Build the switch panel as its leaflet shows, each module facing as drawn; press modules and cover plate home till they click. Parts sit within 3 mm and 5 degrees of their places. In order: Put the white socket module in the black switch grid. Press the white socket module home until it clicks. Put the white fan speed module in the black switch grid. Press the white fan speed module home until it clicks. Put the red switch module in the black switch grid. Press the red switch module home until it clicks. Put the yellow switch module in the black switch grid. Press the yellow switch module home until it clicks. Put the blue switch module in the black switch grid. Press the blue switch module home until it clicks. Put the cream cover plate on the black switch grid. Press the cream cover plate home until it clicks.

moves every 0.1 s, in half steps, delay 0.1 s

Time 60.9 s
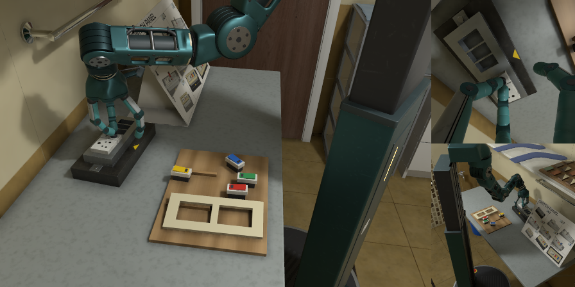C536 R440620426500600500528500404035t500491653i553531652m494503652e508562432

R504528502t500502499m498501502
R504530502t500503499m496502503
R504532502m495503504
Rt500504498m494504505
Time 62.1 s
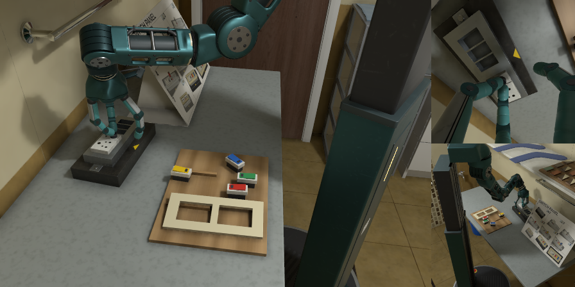C536 R440620426499600499528500404035t500491653i553531652m494503652e507562431

R522482492495514512500t500499500m499501499
R531476487490524525500m501499496
R544478483485534532500t500497501m503498497
R551484482479540534500
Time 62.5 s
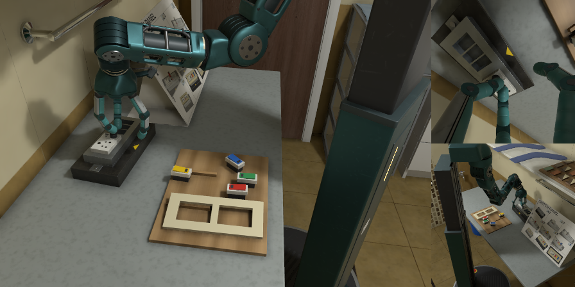C536 R446615424483598495512497401037t500492653i553531652m491505652e518568434

R551488482474544534500
R548492482471542531500
R550494481468542528500m501499500
R550494481464542523500
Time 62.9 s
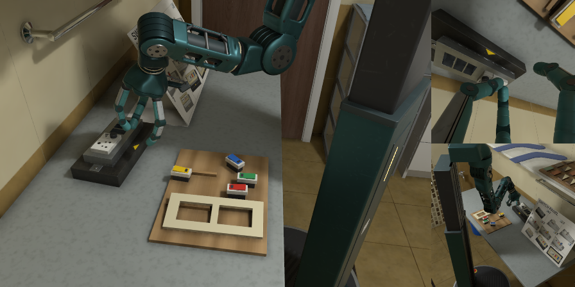C536 R454613420461591486488480403037t500492653i553531652m492505653e531573437

R551494482460542519500
R551496482457540514500
R550498481454540508500
R547500481454540503500
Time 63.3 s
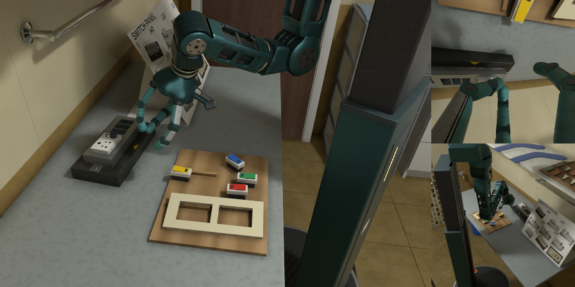C536 R465612416444579476465451420036t500492653i553531652m492505653e545576444

R547502481455538497500
R548504482455538494500
R550504481455540488500
R550506481459540483500
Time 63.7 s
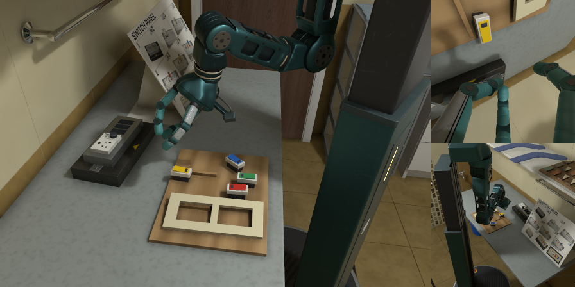C536 R474612412437571469446431452036t500492653i553531652m492505653e556577449

R548506479460540479500
R548506479462540475500
R548508479467542471500
R547510481472542468500
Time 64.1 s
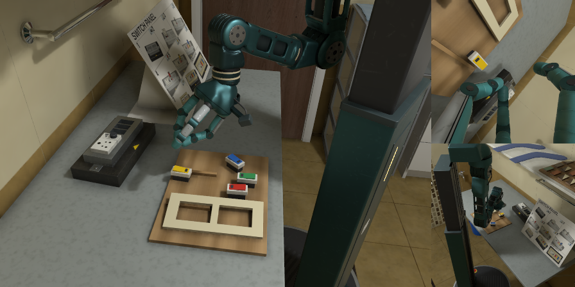C536 R485613407439572467426433490036t500492653i553531652m492505653e563576453

R548510479477542467500
R548510479478544466500
R548510479483546465500
R547512481486546462500
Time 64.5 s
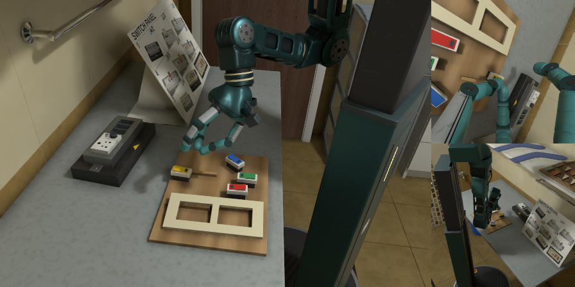C536 R495615403447581473415453526036t500492653i553531652m492505653e566576455

R547512478490546461500
R547512478493546461500
R545512479497546460500
R543514479498546462500
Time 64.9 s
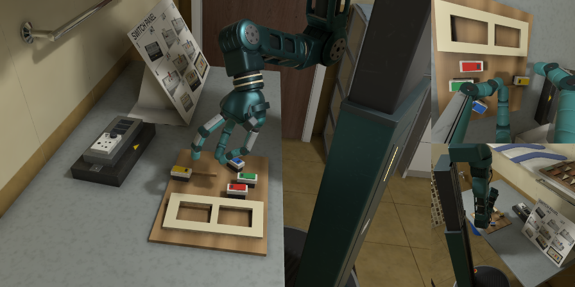C536 R505618399463591483420478556036t500492653i553531652m492505653e565576456

R543514479501548462500
R543514479505548464500
R541514480507546465500
R537514481506542468500
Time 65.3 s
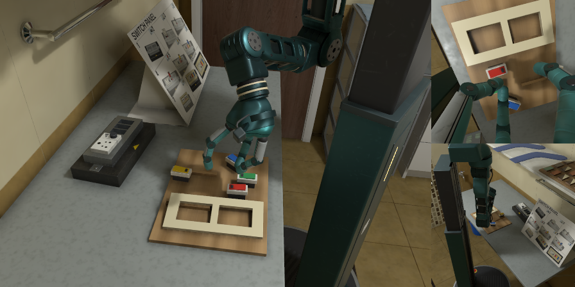C536 R514621394485599494440496580036t500492653i553531652m492505653e562576455

R529510488506534476500
R519506491505522485500
R510504496503510492500
hold
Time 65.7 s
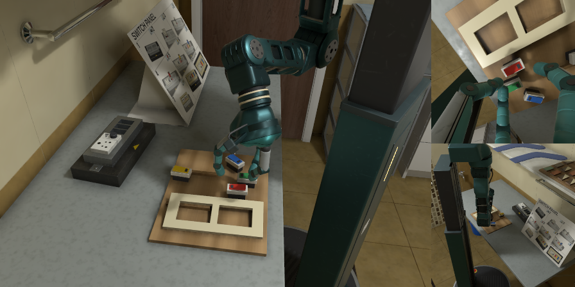C536 R520623392500600500458500591036t500492653i553531652m492505653e559576454

hold
hold
R500508500498500501500
R502520499
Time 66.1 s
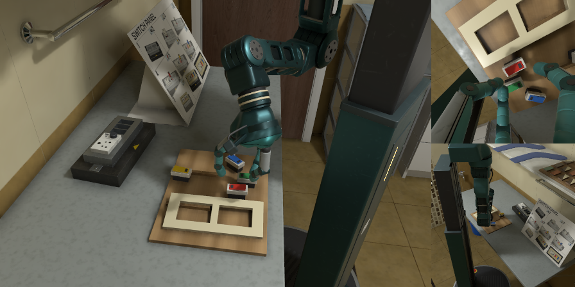C536 R520624392500600500458500591036t500492653i553531652m492505653e559576454

R502534499
R502540499
R500538500
R500530500
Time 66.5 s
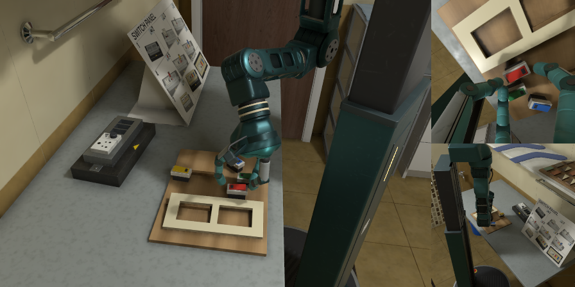C536 R521630392500600500458500591036t500492653i553531652m492505653e560576454

R500518500
R500510500
hold
hold
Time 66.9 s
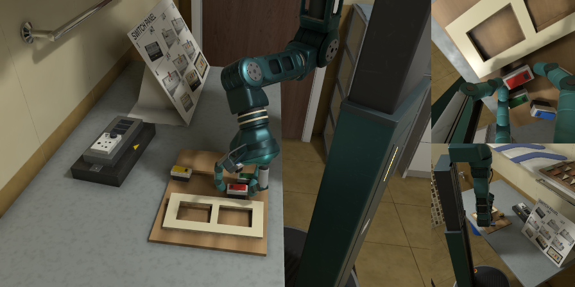C536 R521634392500600500458500591036t500492653i553531652m492505653e560576454

hold
Ri485491500
hold
hold
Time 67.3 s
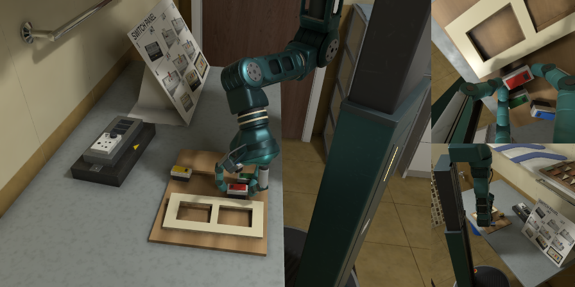C536 R520634392500600500458500591032t500491653i547527653m492505653e560576455

Ri485492499m502499499
Rt500502499i482490498m503498498
hold
Rt500503498m504497497
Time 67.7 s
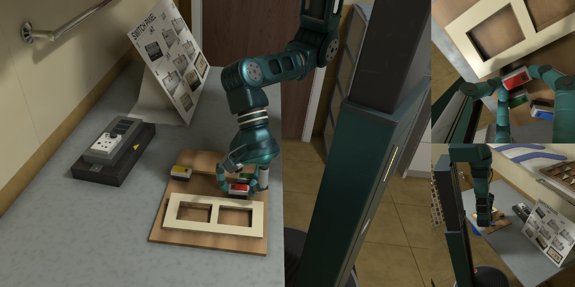C536 R520634392500600500458500591031t500491653i545526653m492505653e560576455

Rt500504498m505497496
Rm506497496
hold
hold
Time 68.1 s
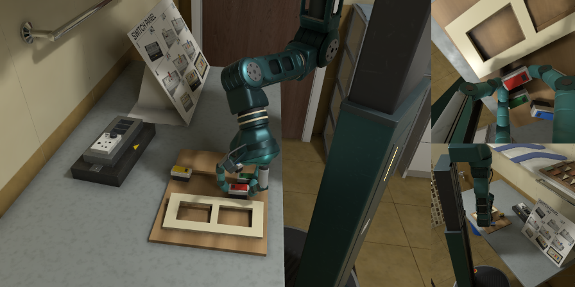C536 R520634392500600500458500591030t500491652i545526653m492505652e560576455

R500492500
R500480500
R500462500
R497450503498500501500
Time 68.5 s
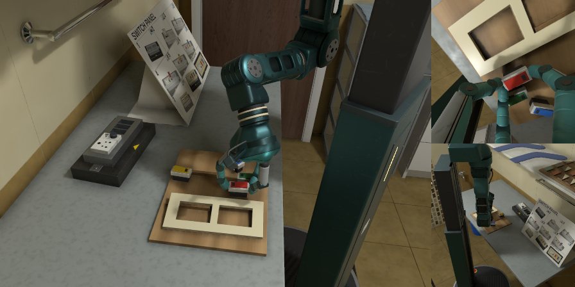C536 R521630392500600499458500591030t500491652i545526653m492505652e560576454

R484448509492498509500
R469456516485498519500
R447468525477496531500
R428480533470494542500
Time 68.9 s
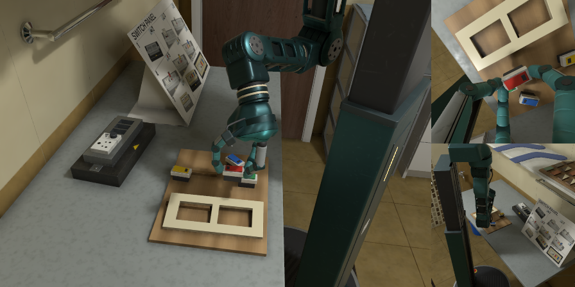C536 R516621393491599492457504590030t500491652i545526653m492505652e562576456

R414486541468494549500
R409488545472496553500
R405490546479498552500
R402490549484502549500
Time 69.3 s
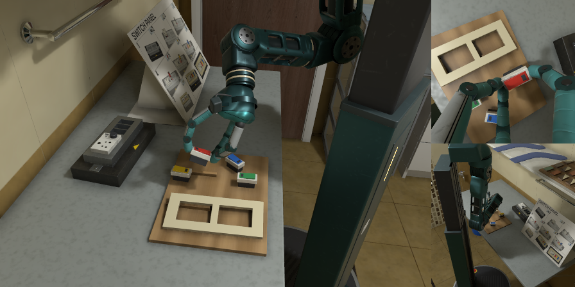C536 R497618402459586471452507587030t500491652i545526653m492505652e574574456

R399488551492508536500
R401486554500514521500
R402486558507518502500
R406488563512520484500
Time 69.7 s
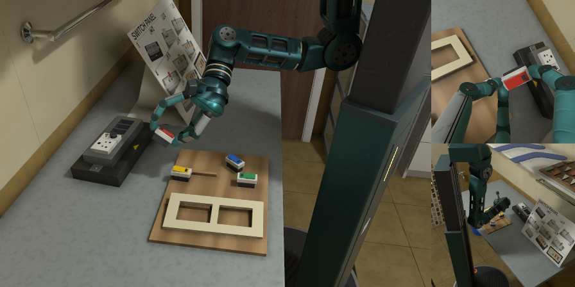C536 R476615412440574470457501590030t500491652i545526653m492505652e571575449

R408490562517518464500
R411492559519516452500
R415494555521512445500
R423498551521508442500
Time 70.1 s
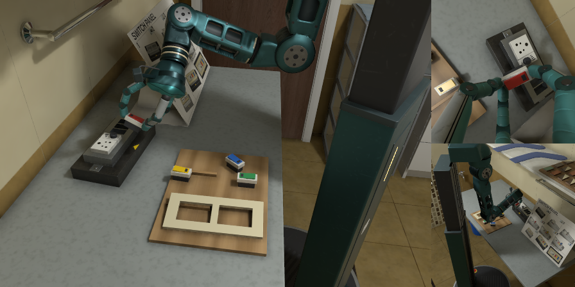C536 R458614426459590486468500595030t500491652i545526653m492505652e545576448

R435502544516504446500
R446506536513502454500
R466508525509500468500
R484506512507500483500
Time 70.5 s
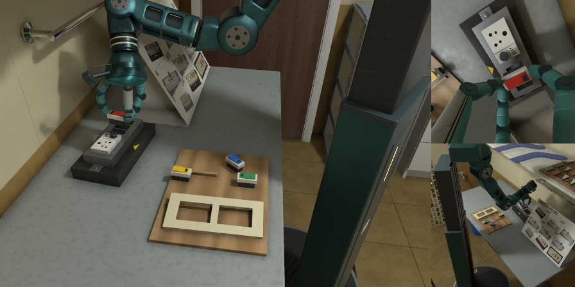C536 R446615435496600498470501595030t500491652i545526653m492505652e509565450

R497504505503500495500
hold
R500500500
hold
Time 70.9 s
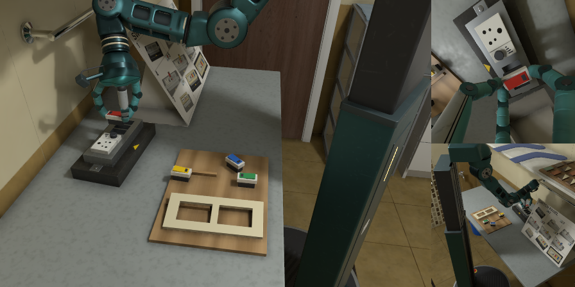C536 R446615436499600499470500595030t500491652i545526653m492505652e507563450

hold
R500502497497502500500
R502504496
R503508497
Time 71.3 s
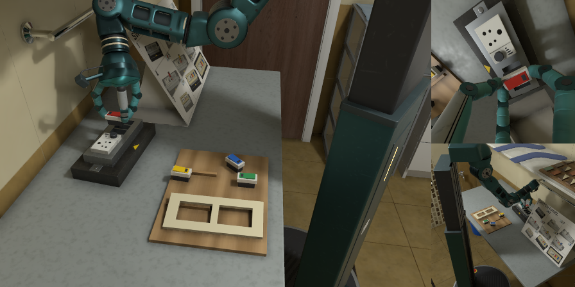C536 R445616435498600498471502596030t500491652i545526653m492505652e507563450

R502514499
R500520500
R498522501
R500520500
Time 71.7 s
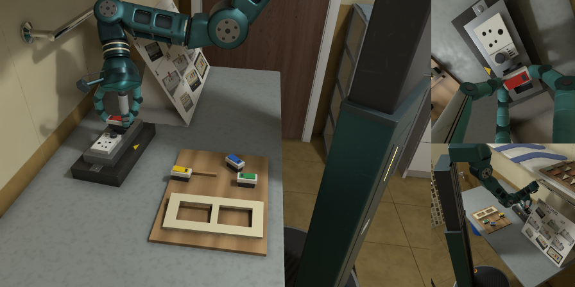C536 R446619435499600498471502596030t500491652i545526653m492505652e507564450

R500520500
R500518500
R501514502
R500512500
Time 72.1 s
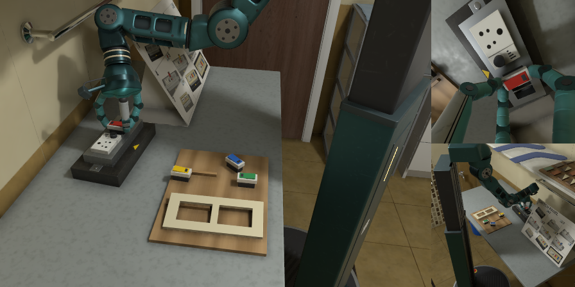C536 R446623435498600498471502596030t500491652i545526653m492504652e507564450

R500514500
R500512500
hold
hold
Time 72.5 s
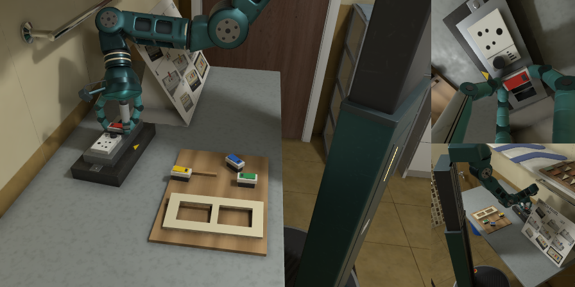C536 R446624435498600498471502596030t500491652i545526653m492504652e507564450

Rt500501500i511506500m501500501
Ri517510499m501499502
Ri520512497
Rt500501500i506503499
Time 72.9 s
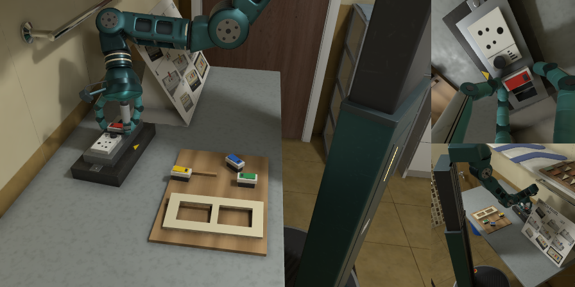C536 R446624435498600498471502596039t500491653i557533653m493504653e507564450

Rt500501500i494497501m501499500
Ri490494502m501500499
Rm501500498
Ri496498500m500500496
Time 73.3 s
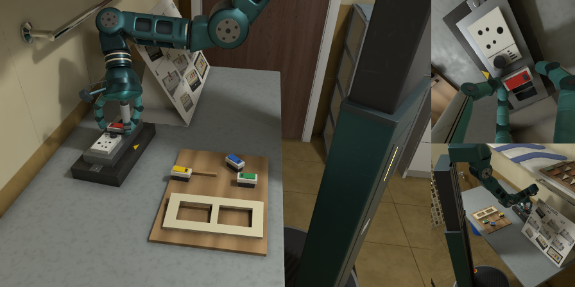C536 R446624435499600498471502596037t500491653i555532653m493504653e507564450

hold
Rt500500499m501500499
Rm501500501
Rt500500499
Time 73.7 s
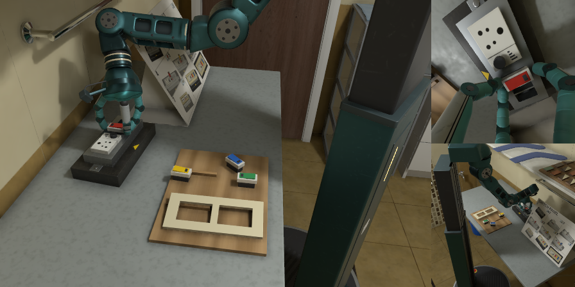C536 R446625435499600498471502596035t500491652i552530653m492505651e507564450

Rm501499502
Rt500501499m502499502
R502500499m502499502
R504498499503502497500t500503500m502499501
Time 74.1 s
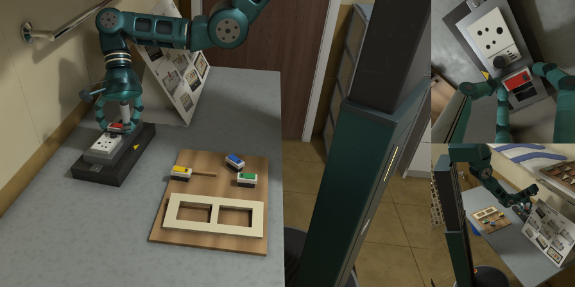C536 R446624435498600498471502596035t500491652i552530653m493504653e507564450

R504492499505502496500t500502500
R503482497t500501500m500500498
R499474498m500500498
R494472500i501500500
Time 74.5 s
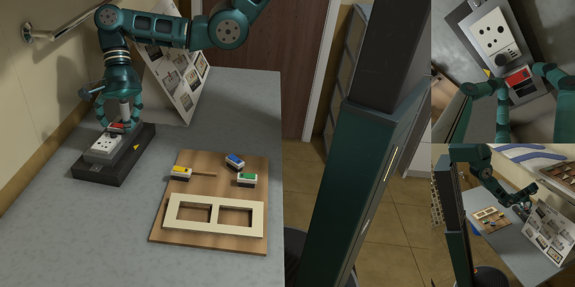C536 R446622435500600500472500596035t500491653i552530653m493504654e508564449

R483478504
R467488508
R463500509
R468508506
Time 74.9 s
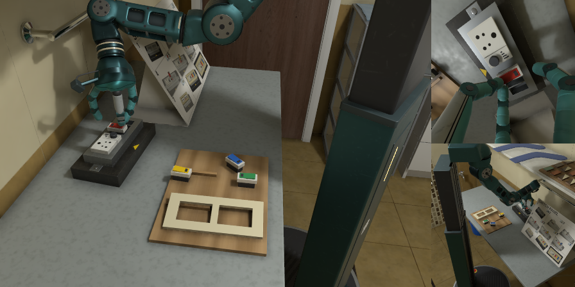C536 R442618436500600500472500596035t500492652i552530653m492504653e504561450

R483514504
R494518502
R501524502
R504532502
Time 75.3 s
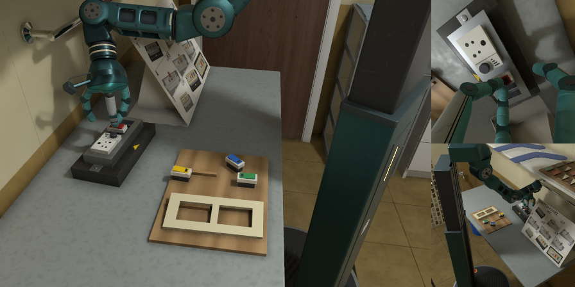C536 R439620437500600500472500596034t500492652i553530653m493504652e499558450

R504536502m499501501
Rt500499501m498501501
R503530500t500498502m498501502
Rt500498503m498501503
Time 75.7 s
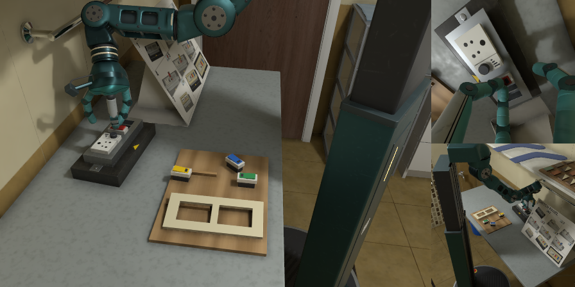C536 R439621437499600499472501596034t500492651i553530653m493504652e499557450

Rt500497504m497501504
hold
hold
R503526500
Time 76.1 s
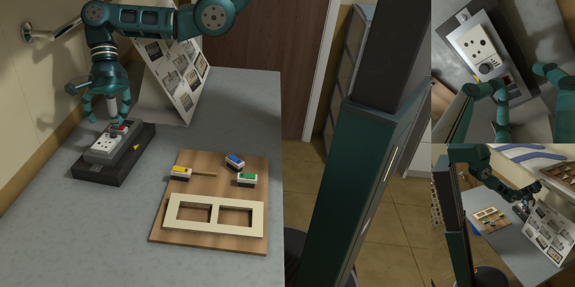C536 R439621437499600499472501596034t500493653i553530653m493504653e499557450

R503520500
R506506500
R509490498500500503500
R522476489498500515500t500499498m500500498
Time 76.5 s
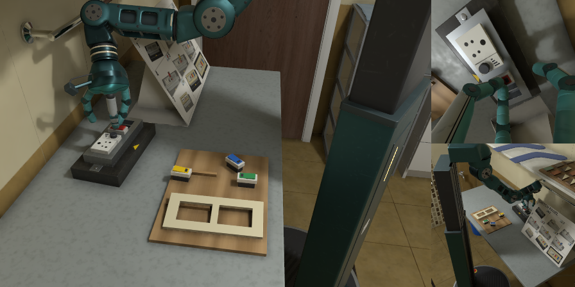C536 R439621437500600500472500596035t500491655i553530653m492504654e499558450

R537466481494498529500t500501496m501499496
R554470474491498542500t500501498m501499498
R563478469489498552500
R565488468488496556500
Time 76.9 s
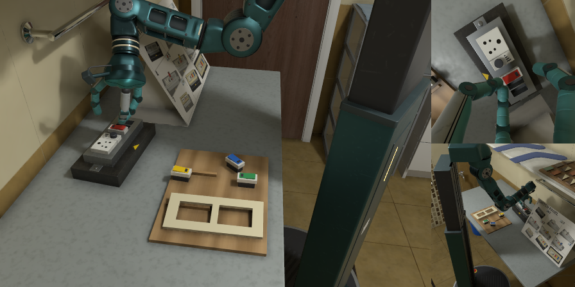C536 R446615432477597495471498596036t500491652i553530653m492504652e515568449

R562494467486494557500
R565502465485494553500
R572506458486494544500
R577508454491492523500
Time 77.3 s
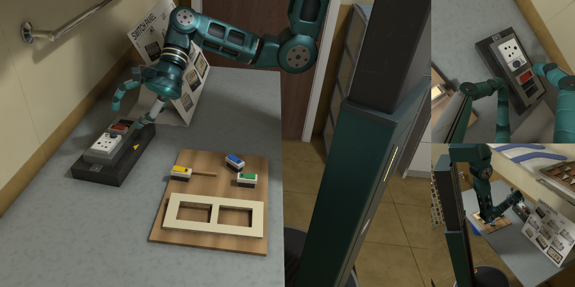C536 R460614424441579484469496595036t500491653i553530653m492504653e554577447

R577512451499492498500
R567514452505496472500
R558518457509498452500
R549518462512502444500
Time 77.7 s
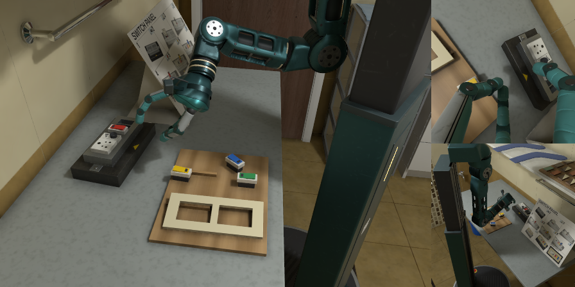C536 R473616415449584483465498594036t500491653i553530653m492504653e563576448

R545520466515504444500
R545522466516504446500
R542522469518504450500
R533518474514504461500
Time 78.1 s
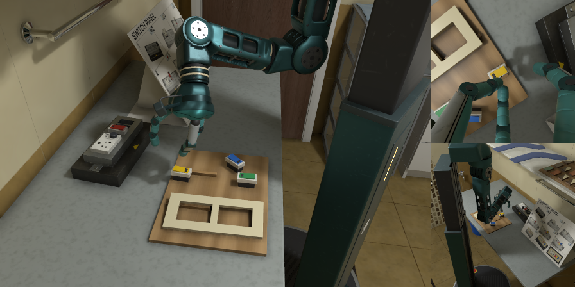C536 R484621408484599494468501595036t500491653i553530653m492504653e551577447

R521514482509504474500
R510508494504502486500
hold
hold
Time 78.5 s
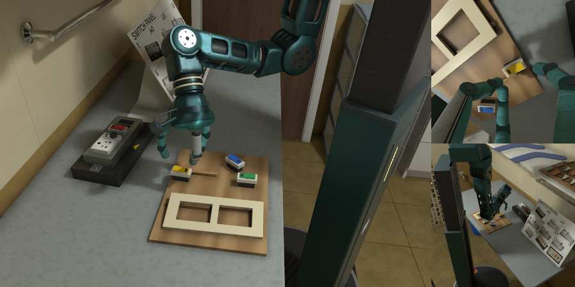C536 R488623405500600500470500595036t500491653i553530653m492504653e544576444

hold
R500508497
R502518496
R503532497501498502500
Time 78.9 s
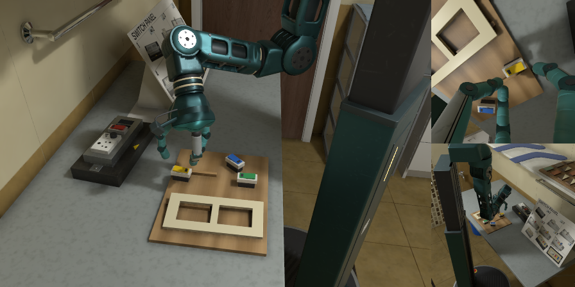C536 R488625405500600500470500595036t500491653i553530653m492504653e544576444

R502540499
R500538500
R501530502
R501520502
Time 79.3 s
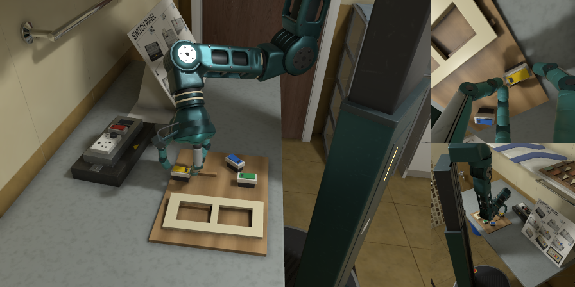C536 R489632405500600500469499595036t500491653i553530653m492504653e545576444

R500510500
R499504498
hold
R500500500
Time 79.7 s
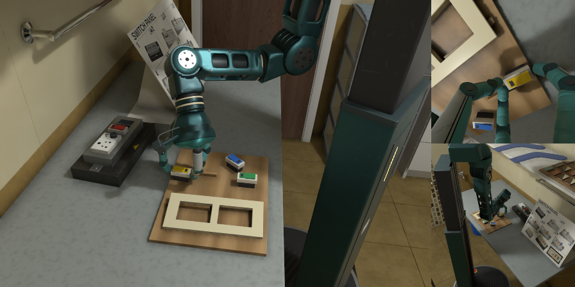C536 R489634405500600500469500595036t500491653i553530653m492504653e545576445

hold
Ri491495500
Ri486492500
Ri488493499
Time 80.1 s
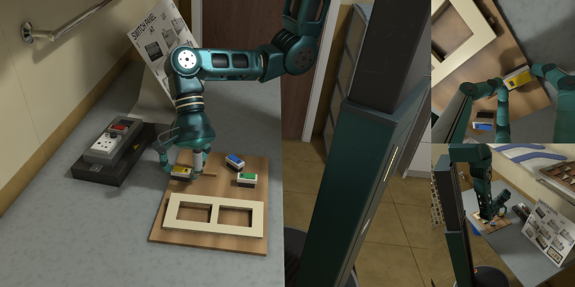C536 R489634405500600500469500595032t500491653i547527653m492505653e545576445

Rt500501500i486492498
Rt500502499i480488496m502499499
Rt500503499
Rt500504499m504498499
